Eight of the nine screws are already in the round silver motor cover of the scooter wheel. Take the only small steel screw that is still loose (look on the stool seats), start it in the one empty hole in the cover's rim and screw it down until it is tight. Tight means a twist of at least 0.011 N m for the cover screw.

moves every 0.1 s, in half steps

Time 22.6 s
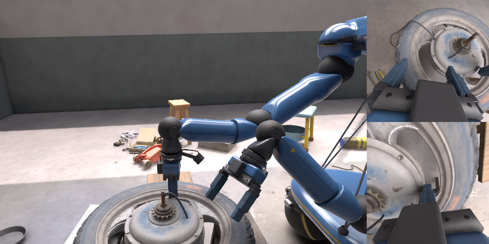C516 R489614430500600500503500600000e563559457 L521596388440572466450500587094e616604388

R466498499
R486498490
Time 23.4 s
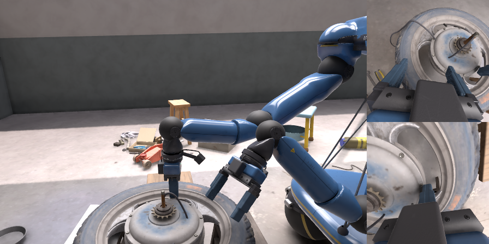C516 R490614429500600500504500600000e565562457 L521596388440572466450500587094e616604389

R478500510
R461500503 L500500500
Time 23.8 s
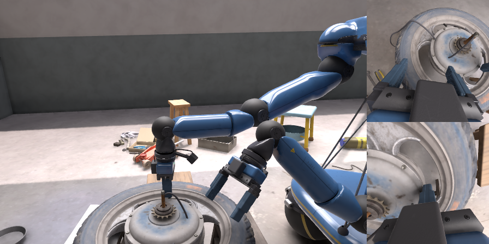C516 R484614430500600500504500600000e559549456 L521596388440572466450500587094e616604388

R506500487
R525500491
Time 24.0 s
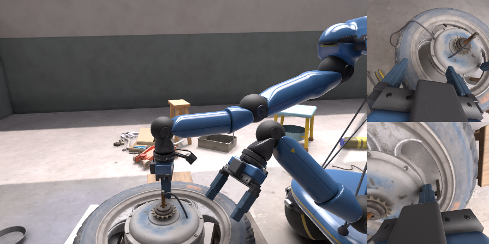C516 R483614429500600500504500600000e559549456 L521596388440572466450500587094e616604389

R533500493
R523500494 L500498500
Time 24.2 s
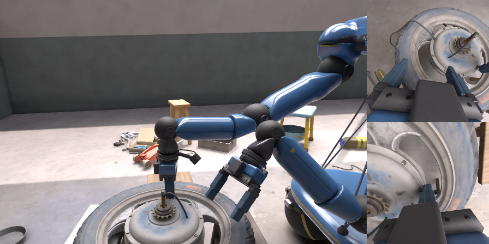C516 R487614429500600500504500600000e562557456 L521596388440572466450500587094e616604389

hold
hold
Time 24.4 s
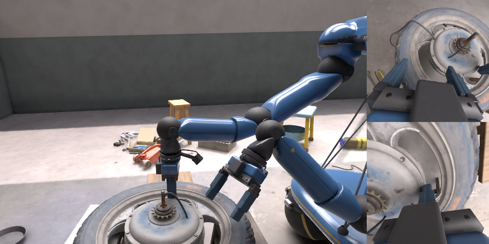C516 R488614429500600501504499600000e563559456 L521596388440572466450500587094e616604389

hold
hold
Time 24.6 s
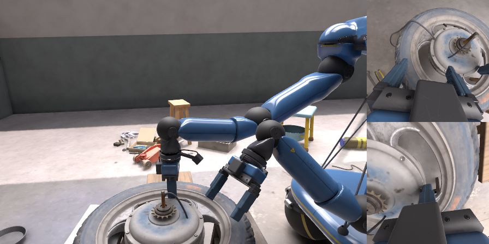C516 R488614429500600501504499600000e563559456 L521596388440572466450500587094e616604389

L500500500
hold
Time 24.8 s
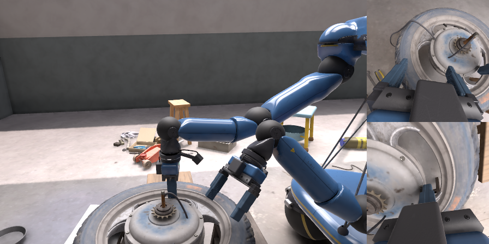C516 R488614429501600501504499600000e563559456 L521596388440572466450500587094e616604389

hold
R507500502
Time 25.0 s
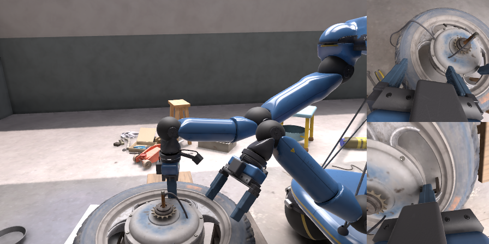C516 R488614429501600501504499600000e563559456 L521596388440572466450500587094e616604389

R512500509
R493500509
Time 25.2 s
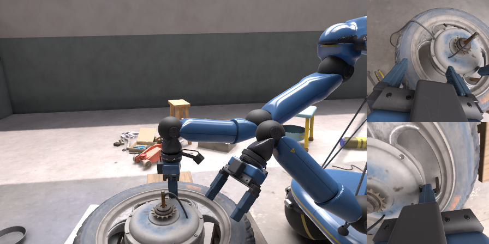C516 R489614429500600500504500600000e564562457 L521596388440572466450500587094e616604388

R466500506
R464498500 L502500499
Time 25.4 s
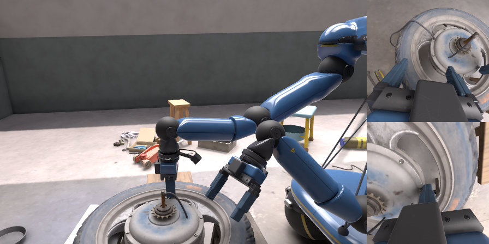C516 R486614430500600500504500600000e561555457 L521596388440572466450500587094e616604388

R483498493 L502500499
R502498487
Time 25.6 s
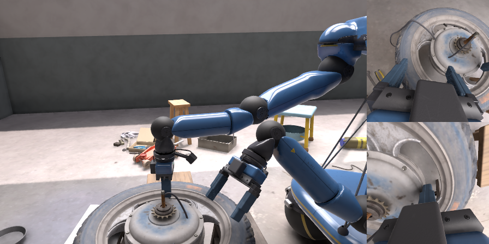C516 R484614430501600500504500600000e558548456 L521596388440572466450500587094e616604388

R521500488
R538500493
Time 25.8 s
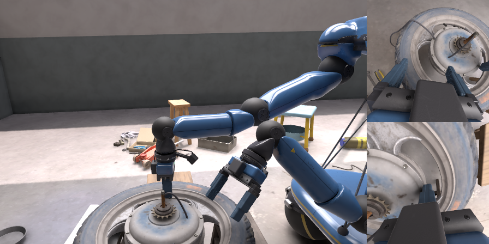C516 R485614429500600500504500600000e560553456 L521596388440572466450500587094e616604389

R537500498
R521500505 L500498500
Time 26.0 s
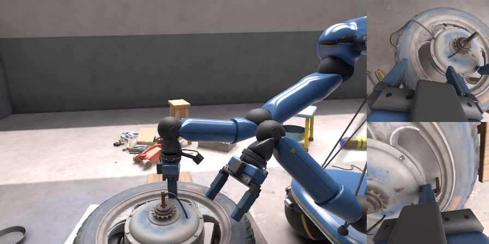C516 R489614429500600500504500600000e564561457 L521596388440572466450500587094e616604389

R500500511
R474500511
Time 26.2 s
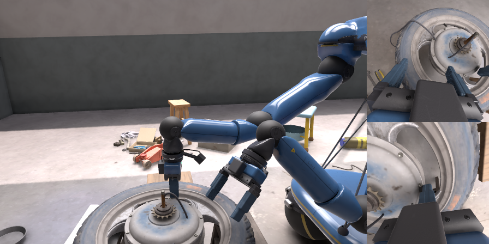C516 R489614430500600500503500600000e564562457 L521596388440572466450500587094e616604389

R459498504 L500500500
R469498496
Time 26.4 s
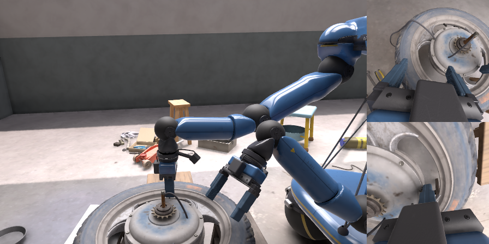C516 R485614430501600500504500600000e560553457 L521596388440572466450500587094e616604389

R489498487
R510500486
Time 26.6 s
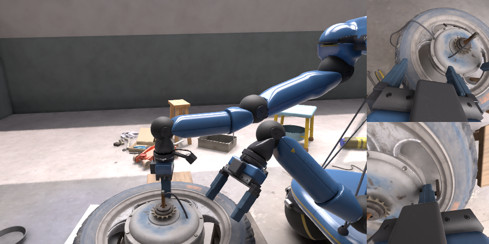C516 R483614429501600500504500600000e558547456 L521596388440572466450500587094e616604388

R527500493
R540500494 L500498500
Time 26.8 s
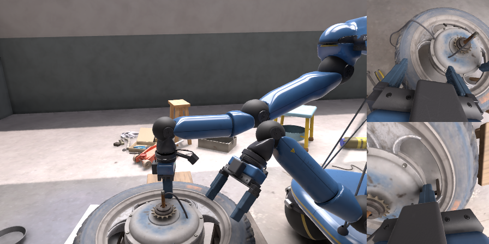C516 R485614429500600500504500600000e561555456 L521596388440572466450500587094e616604389

R534498499
R517498507
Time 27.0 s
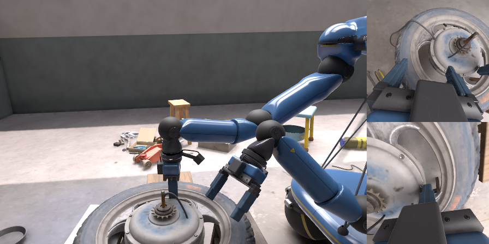C516 R490614429500600500504500600000e564562457 L521596388440572466450500587094e616604389

R493498511
R469502509
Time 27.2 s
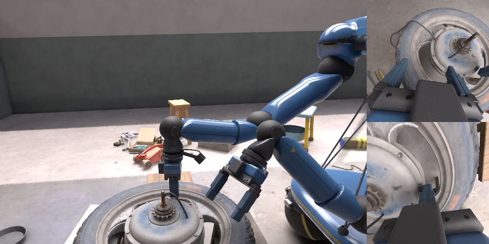C516 R489614430500600500503500600000e564562457 L521596388440572466450500587094e616604388

R458500502 L500500500
R473498495
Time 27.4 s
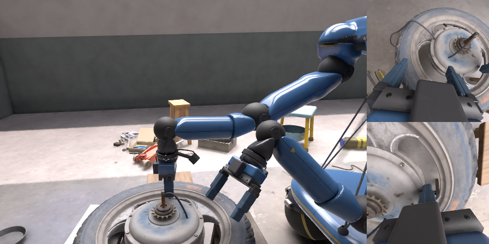C516 R484614430501600500504500600000e560552457 L521596388440572466450500587094e616604388

R493498487
R515500488
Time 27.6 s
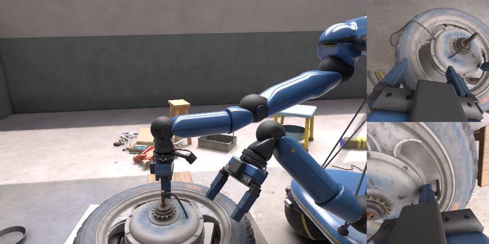C516 R483614430500600500504500600000e558547456 L521596388440572466450500587094e616604388

R532500493
R540502494
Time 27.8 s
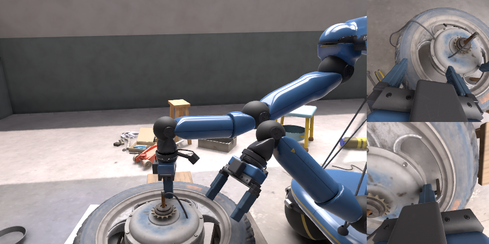C516 R485614429500600500504500600000e561556456 L521596388440572466450500587094e616604389

R532502501 L501498502
R514502510
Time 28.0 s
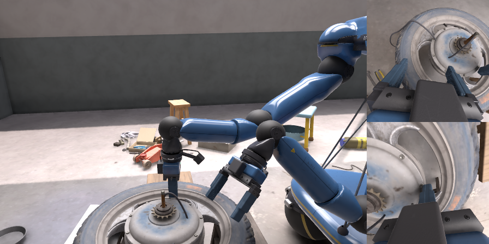C516 R490614429500600500504500600000e564562457 L521596388440572466450500587094e616604389

R489500510
R467500507 L500500500
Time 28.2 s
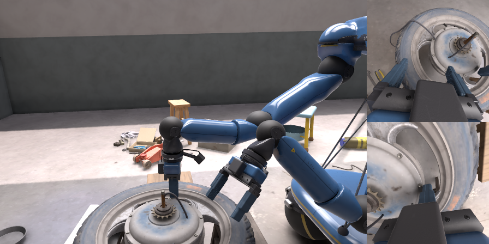C516 R489614430500600500504500600000e564561457 L522596388440572466450500587094e616604389

R460498501
R476498493
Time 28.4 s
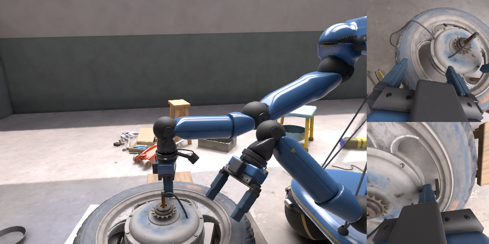C516 R484614430500600500504500600000e559551457 L521596388440572466450500587094e616604389

R497498486
R518500490
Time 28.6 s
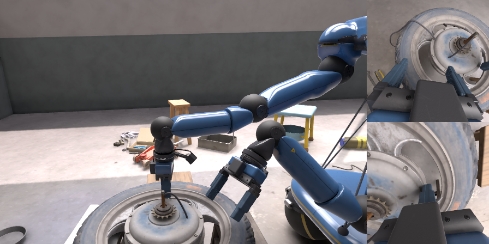C516 R484614429500600500504500600000e558548456 L521596388440572466450500587094e616604389

R533500493
R539502497
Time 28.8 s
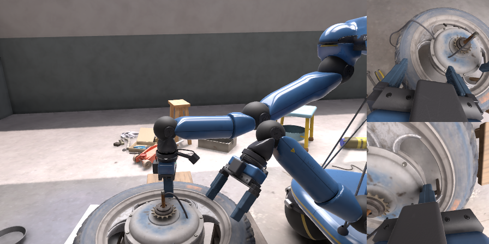C516 R485614429500600500504500600000e562556456 L521596388440572466450500587094e616604389

R527502505
R510502511 L500500500
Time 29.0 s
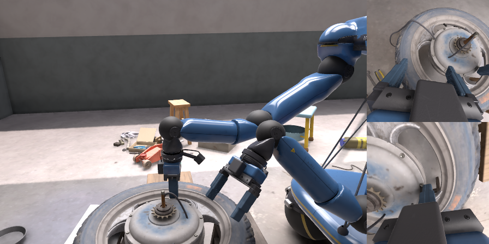C516 R490614429500600500503500600000e564562457 L522596388440572466450500587094e616604388

R482500510
R461500505
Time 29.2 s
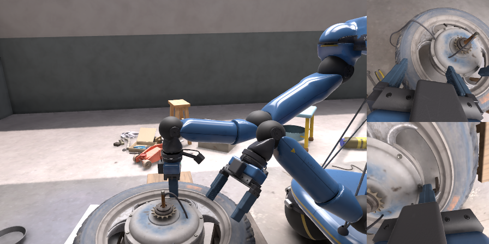C516 R488614430500600500504500600000e563560457 L521596388440572466450500587094e616604388

R462496501 L500498500
R482496491
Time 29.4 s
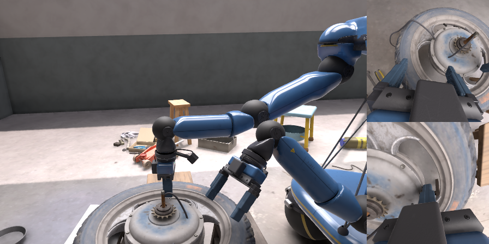C516 R484614430501600500504500600000e559550457 L521596388440572466450500587094e616604389

R502498487
R519500489
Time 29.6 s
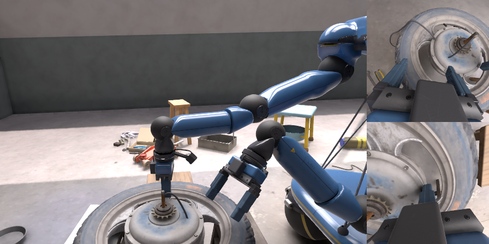C516 R484614429501600500504500600000e559549456 L521596388440572466450500587094e616604389

R536502494
R538502499
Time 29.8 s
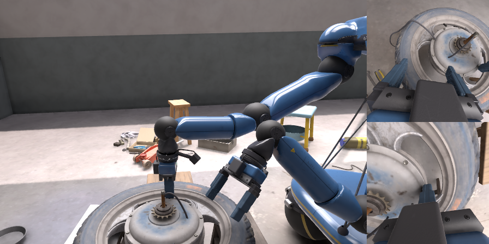C516 R487614428500600500504500600000e562557456 L521596388440572466450500587094e616604389

R523502511
R503502516
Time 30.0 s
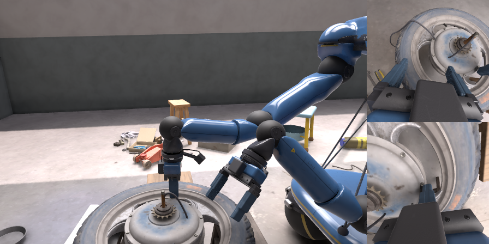C516 R490614429500600500503500600000e565563457 L521596388440572466450500587094e616604388

R479502512
R461500503
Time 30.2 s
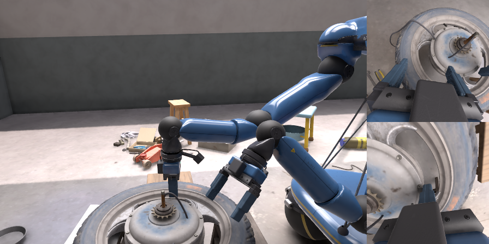C516 R488614431500600500504500600000e563560457 L521596388440572466450500587094e616604389

R465496497
R485496488
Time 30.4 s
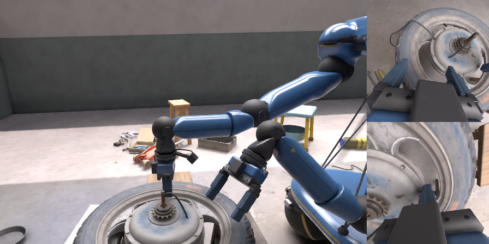C516 R484614430501600500504500600000e559550457 L521596388440572466450500587094e616604389

R502498487
R516500492
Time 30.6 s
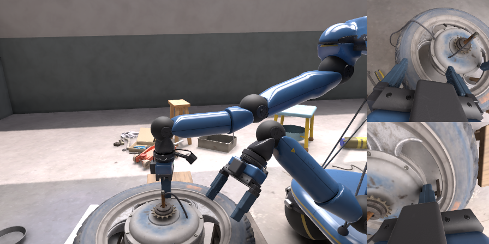C516 R484614429500600500504500600000e558548456 L521596388440572466450500587094e616604389

R521500495
hold
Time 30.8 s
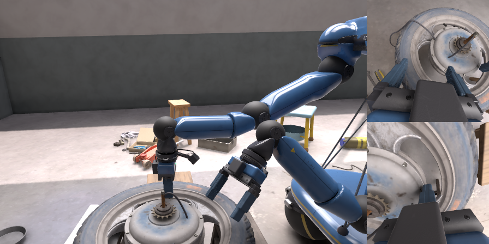C516 R486614429500600500504500600000e561555456 L521596388440572466450500587094e616604389

R507500495
L500500500
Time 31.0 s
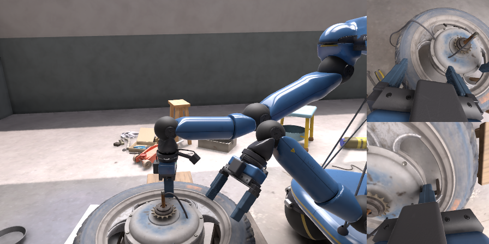C516 R486614429500600500504500600000e561555456 L521596388440572466450500587094e616604389

hold
R508502499
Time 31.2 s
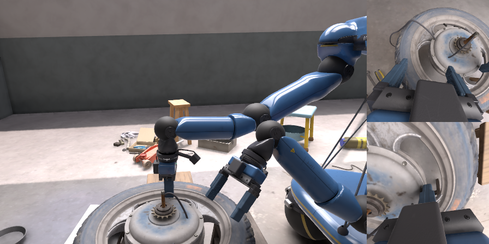C516 R486614429500600501504499600000e561555456 L521596388440572466450500587094e616604389

R515502501 L500498500
R517500505
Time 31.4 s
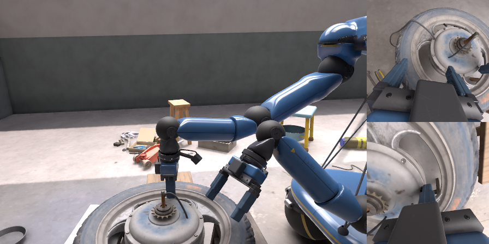C516 R488614429500600500504500600000e562558456 L521596388440572466450500587094e616604388

R512500509
R508488516 L500500500
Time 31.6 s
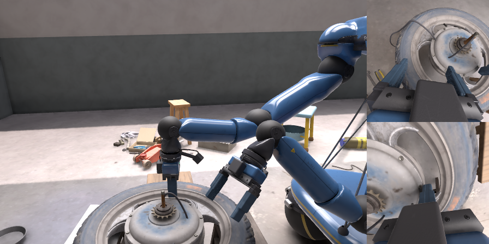C516 R489614430500600500504500600000e563561457 L521596388440572466450500587094e616604388

R509466526
R511452530496500508530
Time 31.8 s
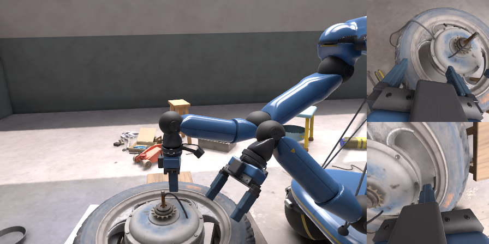C516 R489611433500600500504500600000e564563459 L521596388440572466450500587094e616604388

R512456530493500517500
R514462529490500525500
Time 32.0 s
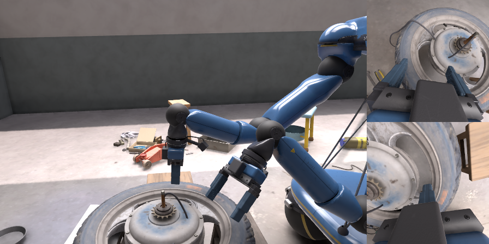C516 R491605437491600496503504600000e567569461 L521596388440572466450500587094e616604388

R519460531489500529500 L500498500
R521460531489500529500
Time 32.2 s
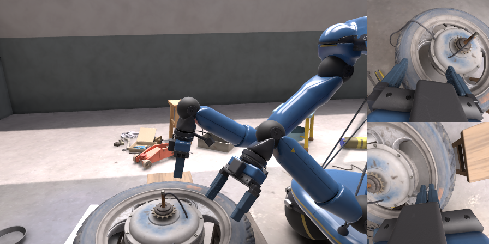C516 R493600440480598492503509600014e572577464 L521596388440572466450500587094e616604388

R518464528490500527500
R516472522492500520500
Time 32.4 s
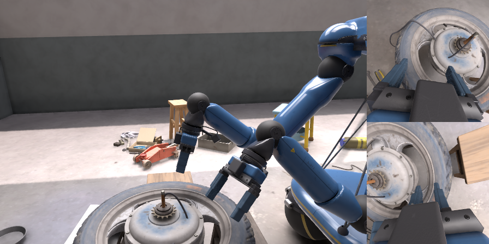C516 R495596443470595488501513599030e577583467 L521596388440572466450500587094e616604389

R511482513496500512500
R505490509498500507500
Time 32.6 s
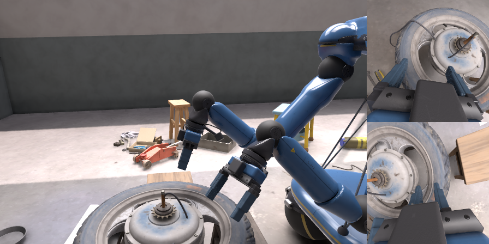C516 R496595444467593487501514599030e579585469 L521596388440572466450500587094e616604389

hold
hold
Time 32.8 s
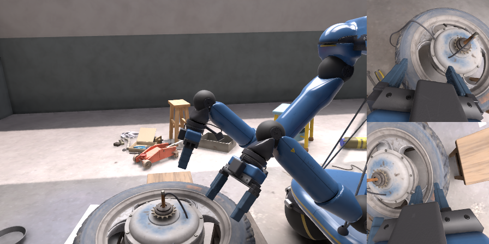C516 R496595445466593487501514599030e579586469 L521596388440572466450500587094e616604389

R500500500500500500500
hold
